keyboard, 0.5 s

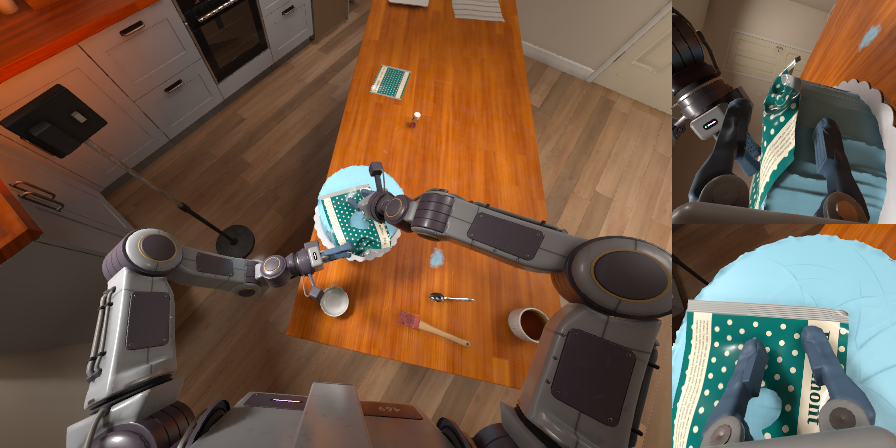R 62 530 280, -41 71 57, 81 0 58, 28. L 26 548 141, 96 0 29, 0 100 0, 50. Base. Camera 727, 0 93 36, 100 0 0

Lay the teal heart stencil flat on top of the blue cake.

L> f1 x26
